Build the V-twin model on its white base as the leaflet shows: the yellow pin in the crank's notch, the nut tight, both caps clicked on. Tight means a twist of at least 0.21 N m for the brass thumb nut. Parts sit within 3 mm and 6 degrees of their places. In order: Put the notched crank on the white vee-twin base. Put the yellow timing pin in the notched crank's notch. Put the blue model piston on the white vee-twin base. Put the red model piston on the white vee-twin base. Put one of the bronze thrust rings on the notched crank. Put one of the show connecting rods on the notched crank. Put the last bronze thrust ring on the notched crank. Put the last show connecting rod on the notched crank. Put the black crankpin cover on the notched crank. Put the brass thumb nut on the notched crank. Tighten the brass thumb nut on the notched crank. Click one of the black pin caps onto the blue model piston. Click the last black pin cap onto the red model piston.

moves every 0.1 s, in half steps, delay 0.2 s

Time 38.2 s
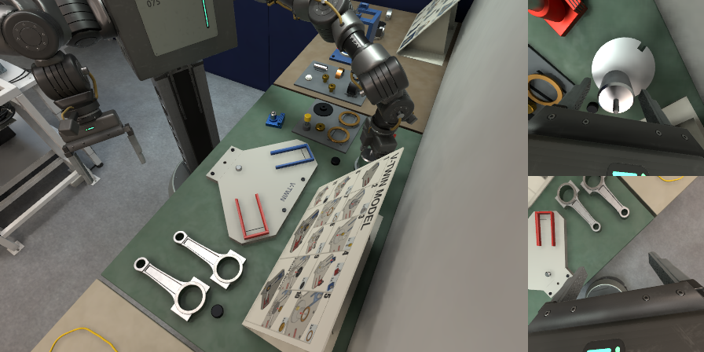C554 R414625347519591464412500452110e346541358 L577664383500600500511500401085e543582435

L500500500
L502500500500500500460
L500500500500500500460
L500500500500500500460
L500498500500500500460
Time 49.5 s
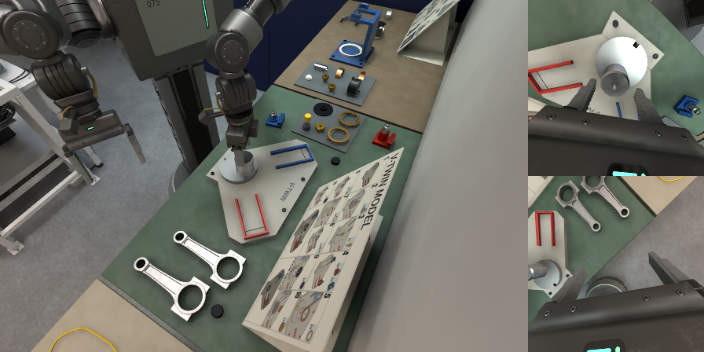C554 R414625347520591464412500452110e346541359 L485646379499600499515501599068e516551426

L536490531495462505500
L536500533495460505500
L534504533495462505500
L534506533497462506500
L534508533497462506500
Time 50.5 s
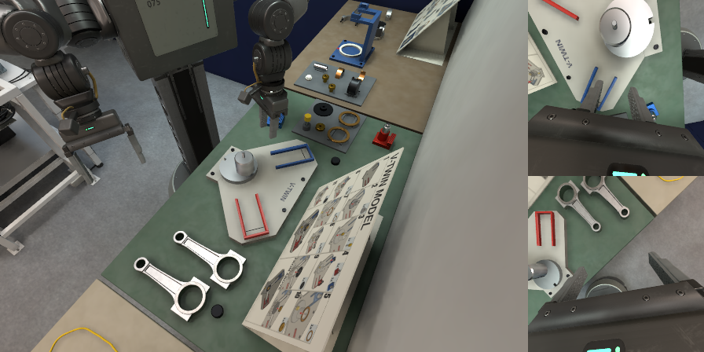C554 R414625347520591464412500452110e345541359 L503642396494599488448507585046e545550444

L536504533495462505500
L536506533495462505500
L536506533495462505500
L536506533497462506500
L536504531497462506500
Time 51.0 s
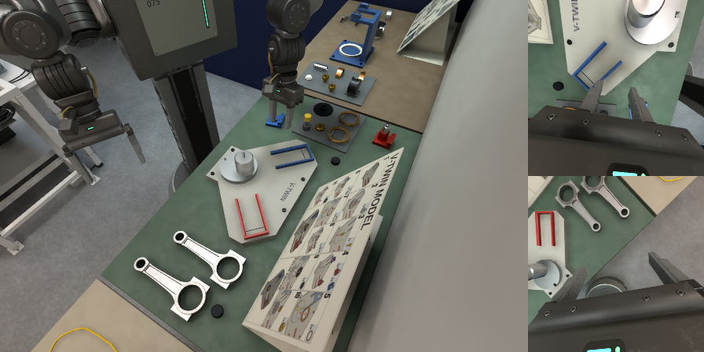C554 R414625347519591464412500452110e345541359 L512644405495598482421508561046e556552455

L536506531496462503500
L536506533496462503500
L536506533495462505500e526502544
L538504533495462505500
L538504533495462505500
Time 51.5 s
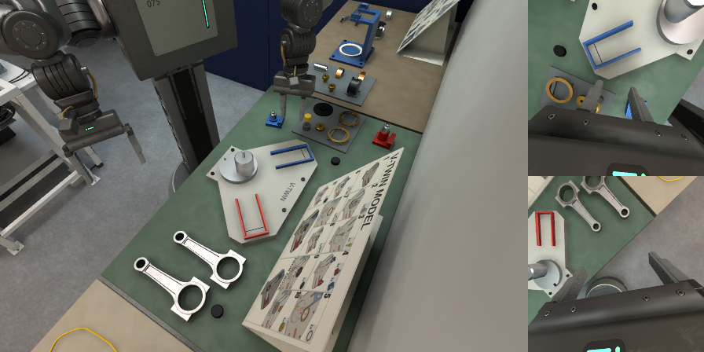C554 R414625347520591464412500452110e345541359 L521646413498597477405505530046e564554466

L536506533496462503500
L536506531496462503500
L534506531495464505500
L529504526497470504500
L521504521498478502500
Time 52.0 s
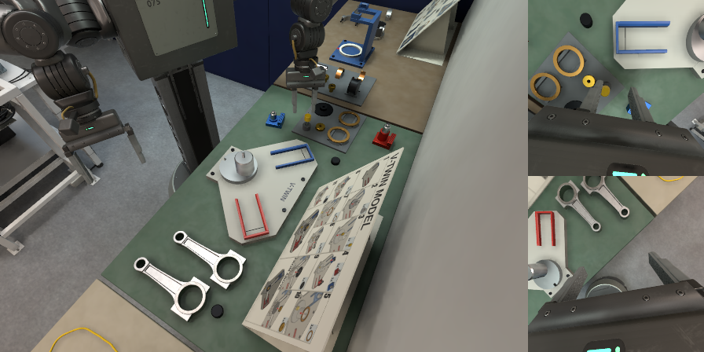C554 R414625347519591464412500452110e346541359 L531647422503596472400502495046e570556477

L511502510
L502502502500496500500
L500500500
hold
hold
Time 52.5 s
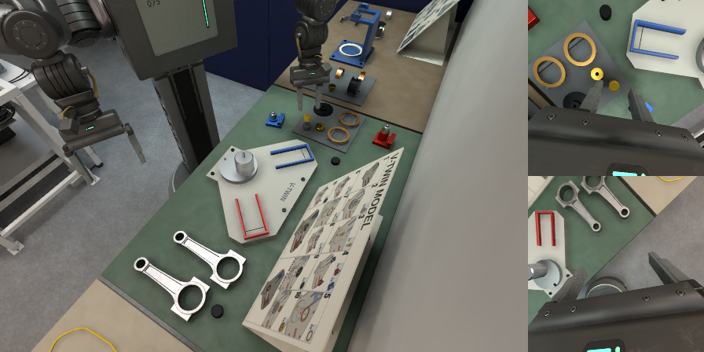C554 R414625347519591464412500452110e346541359 L535648426506596471402500481046e572558483

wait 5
L500500500
hold
hold
L500516500
L500534498
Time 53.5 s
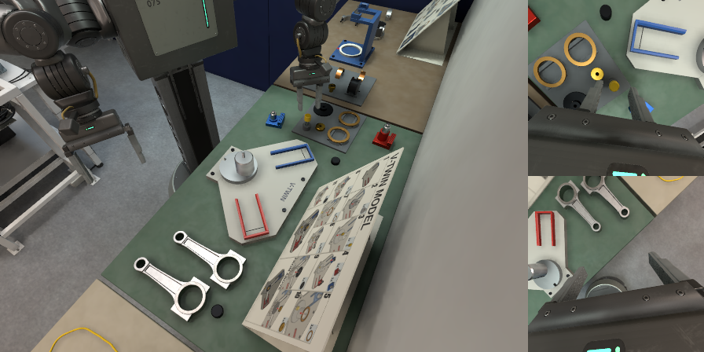C554 R414625347519591464412500452110e346541359 L535648426506596471402500481046e572557483

L502544498
L502544498
L500538500e503524492
L500526500e501514494
L500512500
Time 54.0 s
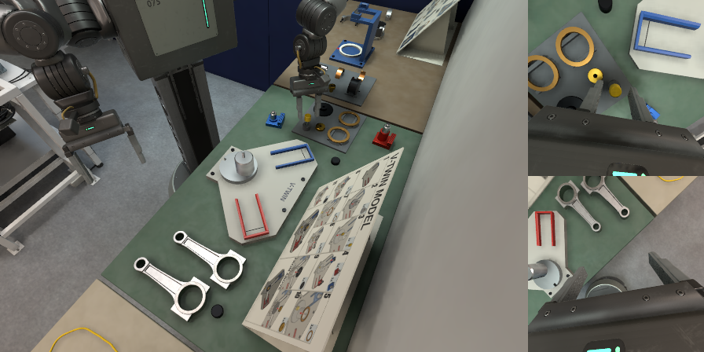C554 R414625347519591464412500452110e346541359 L535658425505596471402500481046e573565480

hold
hold
L500500500500502500460
L500500500500502500460
L500500500500500500460
L500500500500500500460
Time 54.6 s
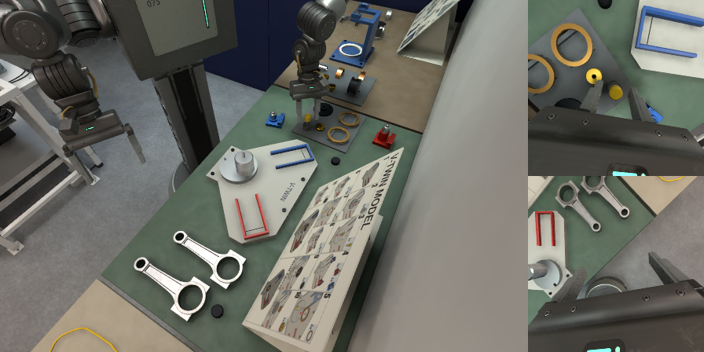C554 R414625347519591464412500452110e346541359 L535659425505596471402500482046e573566480

L500500500500500500500
hold
hold
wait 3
L500476500
L494454497
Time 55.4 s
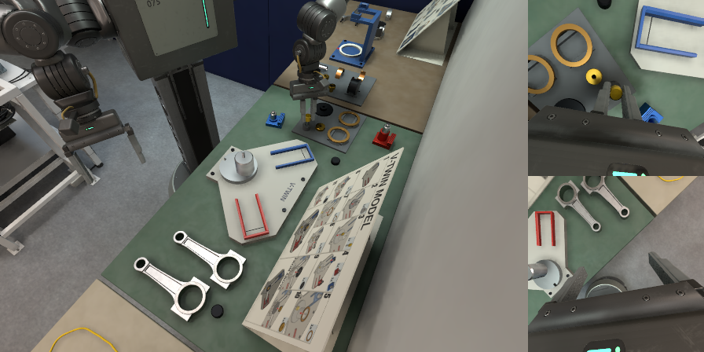C554 R414625347519591464412500452110e346541359 L535659425505596471402500482020e574566480

L472446486500504500500
L443454470500508500500
L421470457500510500500e454464419
L410486450500512500500e444474406
L406496447500514500500e440484405
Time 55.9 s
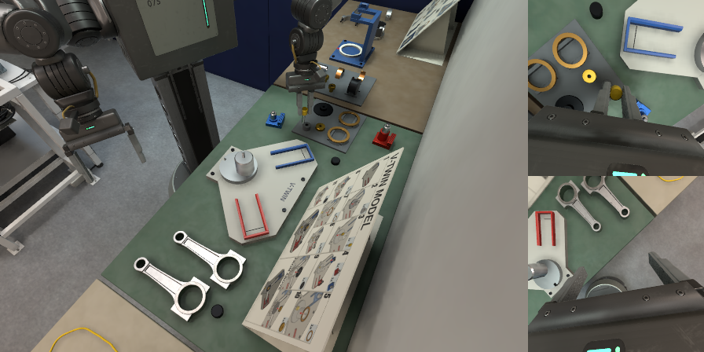C554 R414625347519591464412500452110e346541359 L527649421504595470401500485020e567557471

L406496447500514502500e433488410
L408496451500512502500
L406494451500512500500
L406496449500514500500
L406496447498514500500
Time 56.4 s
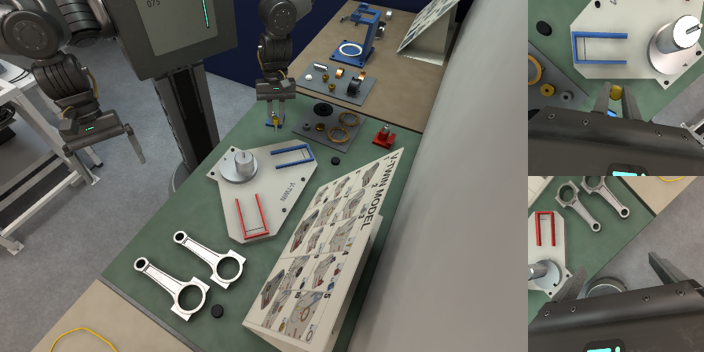C554 R414625347519591464412500452110e346541359 L505648408501596471400500496020e554554451

L406496449498514502500
L408494451500512502500e420496447
L410496452500512500500
L415500454498512500500
L438516466498508500500
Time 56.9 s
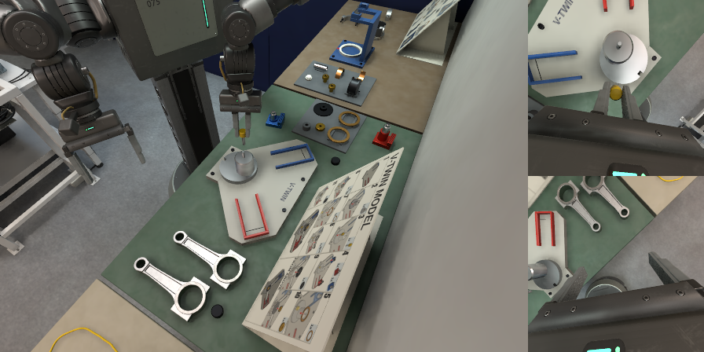C554 R414625347519591464412500452110e346541359 L480647394497596471400499508020e534553434

L468530482500504500500
L489524494500502502500
hold
hold
hold
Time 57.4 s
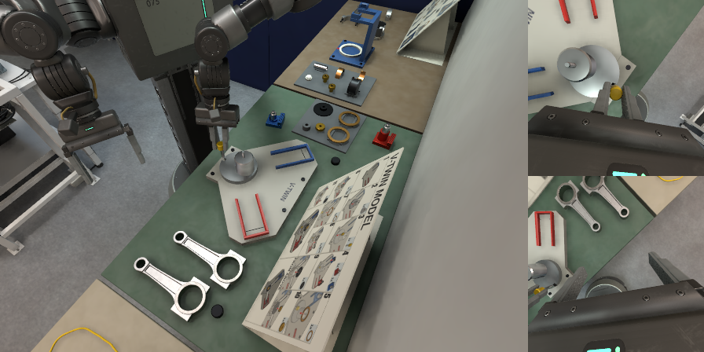C554 R414625347519591464412500452110e346541358 L467651386496596471401500514020e521558426

hold
hold
hold
L502500500
hold
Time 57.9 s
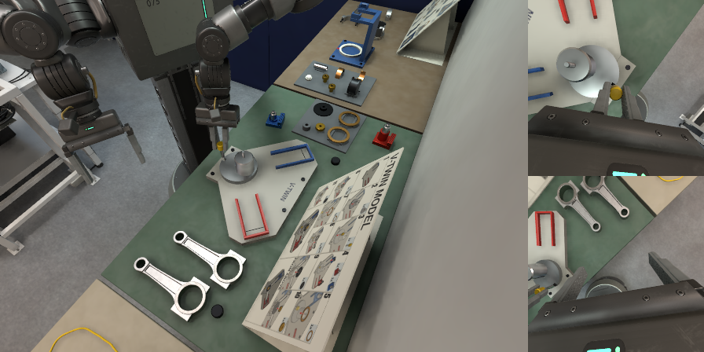C554 R414625347519591464412500452110e346541358 L467651386495596471401499514020e522558426

hold
L500510500
L502518498500500498500
L502520500
L502518500
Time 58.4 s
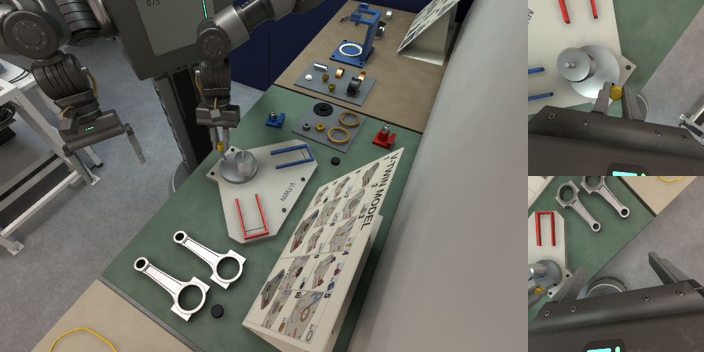C554 R414625347519591464412500452110e346541358 L467651386495596471401499514020e522558426

L500518500
L500518500
L500520500
L502520500
L502520500
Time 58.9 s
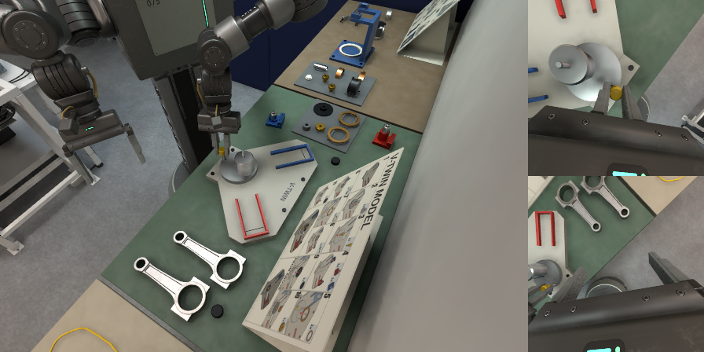C554 R414625347519591464412500452110e346541358 L467657386496596471401500514020e521562424

L502518500
L500510500
L500504500
hold
hold
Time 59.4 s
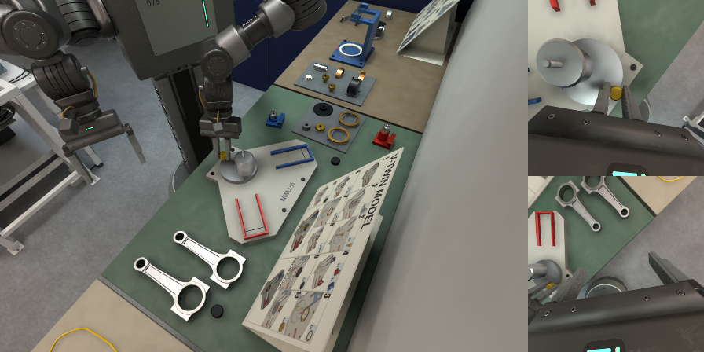C554 R414625347519591464412500452110e346541358 L467661386496596471401500514020e521566424

hold
hold
hold
L502500500500500500515
hold
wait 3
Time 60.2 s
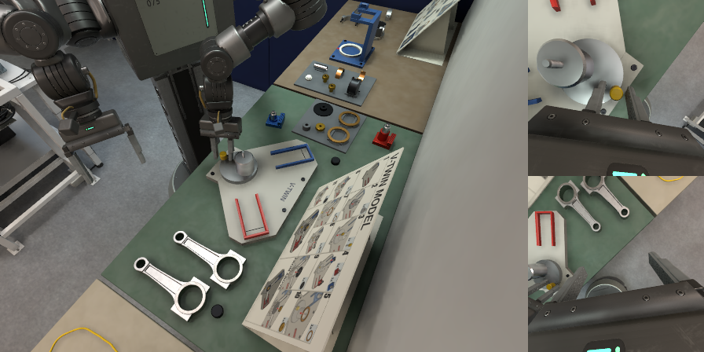C554 R414625347519591464412500452110e346541358 L467661386496596471401500514035e521566424

hold
L500474500
L503450504500500500510
L521444527504498501500e517450520
L541458554510496499500e540450532
L559476574514494500500
L571494586516492498500
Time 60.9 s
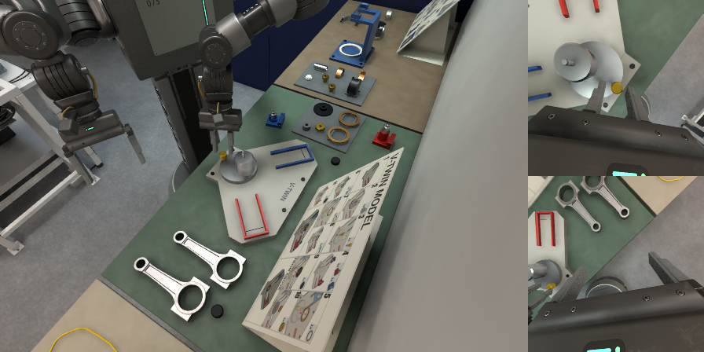C554 R414625347520591464412500452110e346541358 L469654388496596472401500514036e523559426

L575504591516490498500
L573506592516490498500
L573506592516492498500
L573506592516492498500e564494553
L573504592516490498500e559492556
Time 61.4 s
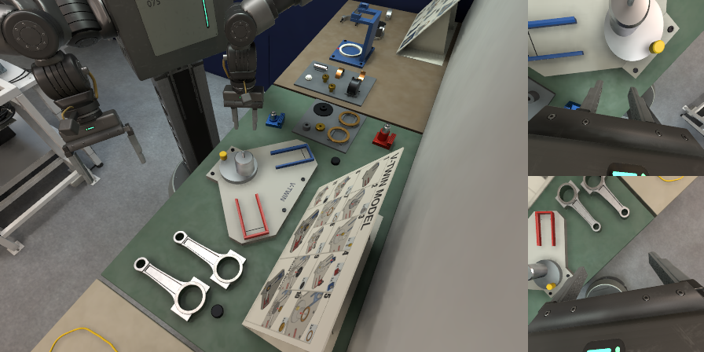C554 R414625347520591464412500452110e346541359 L488651413499599485400500506045e542555440

L569504586516490498500e559496558
L557504572514494500500e547498553
L542504552510496499500e535500539
L522502529506498499500
hold
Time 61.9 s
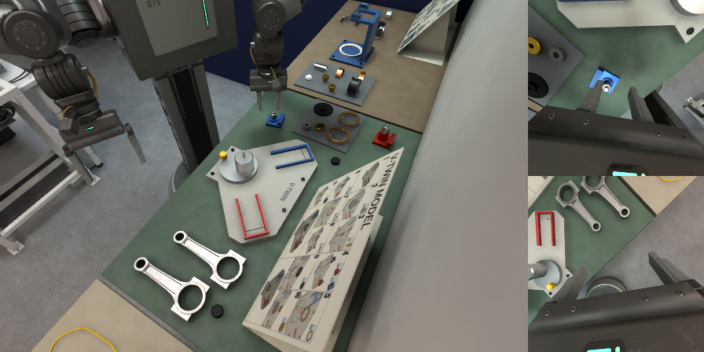C554 R414625347519591464412500452110e345541359 L504652433500600497400500499045e554554452

hold
hold
hold
hold
hold
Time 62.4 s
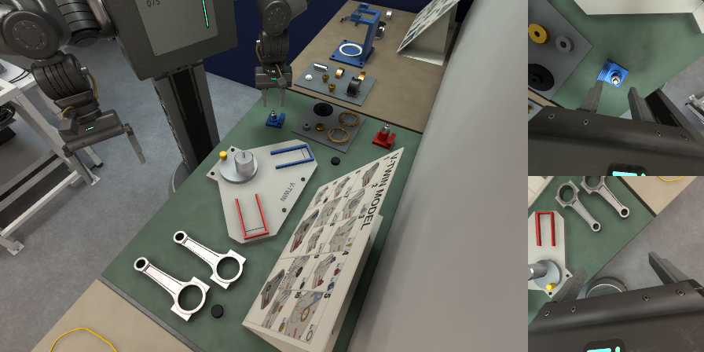C554 R414625347519591464412500452110e346541358 L506652436500600499400500498045e556554454

hold
L500516500
L500532500
L502544502
L502546502
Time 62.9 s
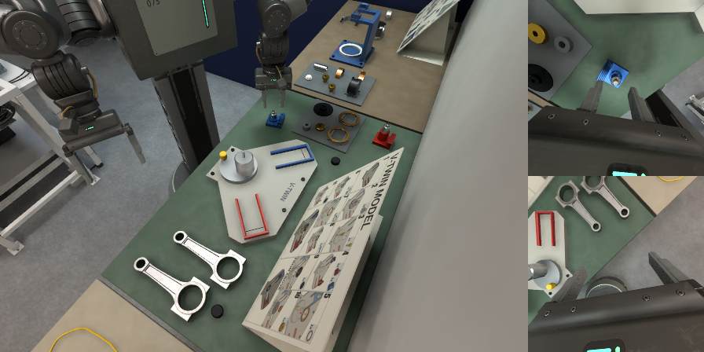C554 R414625347519591464412500452110e346541358 L506656436500600499400500498045e557557453

L502540502500498500500
L500526500
L500514500500500500500
hold
hold
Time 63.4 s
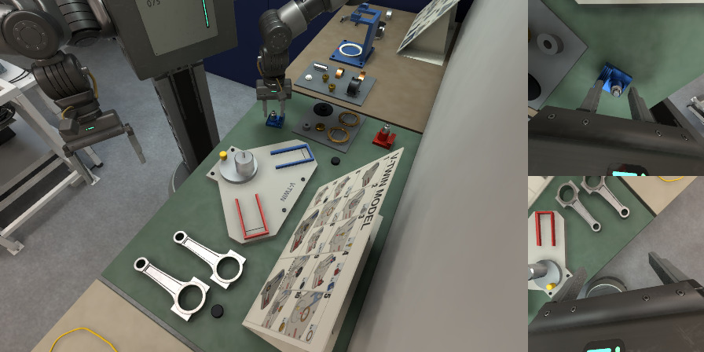C554 R414625347519591464412500452110e346541358 L506664437500600500400500497045e557565451

L500500500500500500460
L500500500500500500460
L500500500500500500460
L500500500500500500467
hold
hold
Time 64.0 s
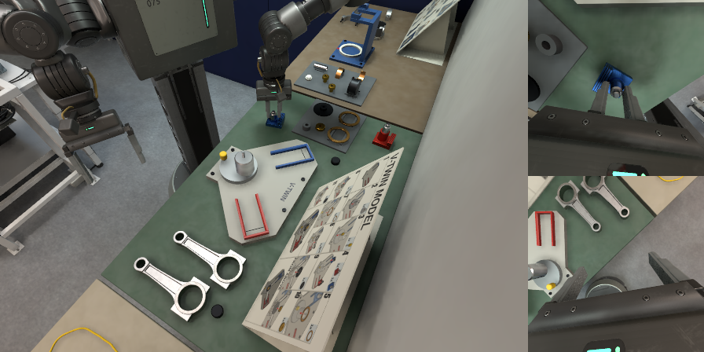C554 R414625347519591464412500452110e346541358 L506664436500600500400500498020e557565451

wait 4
L501478494500498500500
L504458484500494500500
L514454453500484500500
L522464424500472500500e492470503
L529474405500466500500e489478494
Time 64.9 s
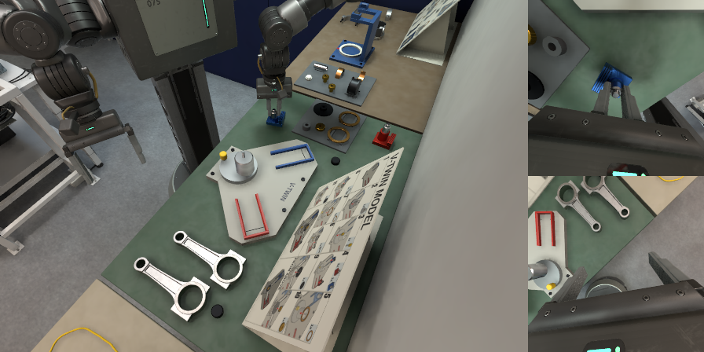C554 R414625347519591464412500452110e346541358 L507660435500600500400500496020e557562452

L531480399500466500500e484488486
L531482401500466500500e479494479
L531482401498464500500e475496475
L529482403498464498500
L528488409498468498500
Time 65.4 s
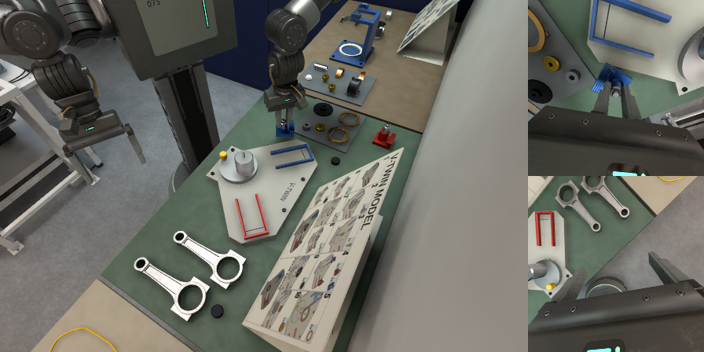C554 R414625347519591464412500452110e346541359 L514654412499600501405500468020e554557450

L519508436498478500500
L511526465498488500500
L506524487
hold
hold
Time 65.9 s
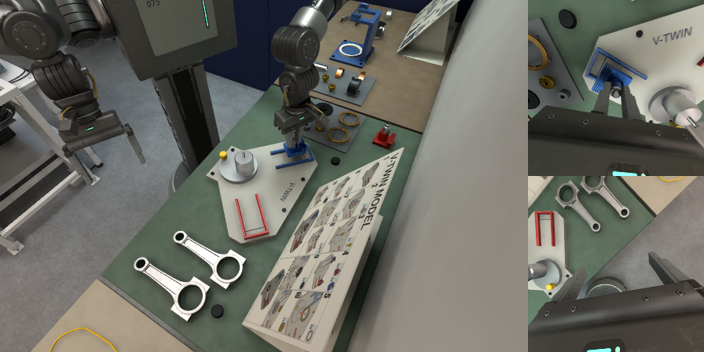C554 R414625347519591464412500452110e346541359 L521655392500600500416500446020e547561442

hold
hold
hold
hold
hold
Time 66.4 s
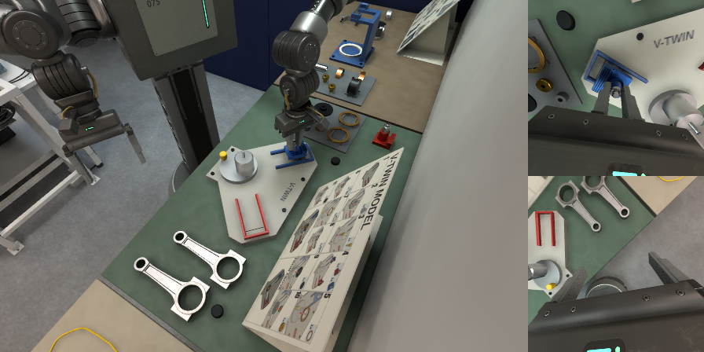C554 R414625347519591464412500452110e346541359 L521655392500600500416500446020e547561442

L500506502500498498500
L500514502
L500518502
L500518502
L500516502
L500514500
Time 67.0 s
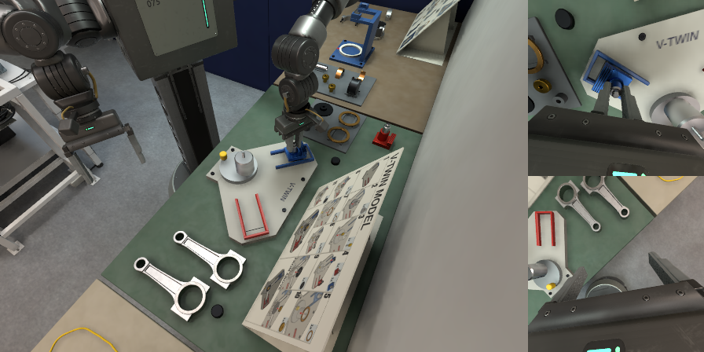C554 R414625347519591464412500452110e346541359 L521658392501600500416501445020e547562441

L500508500
hold
hold
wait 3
L500502502500500500514
hold
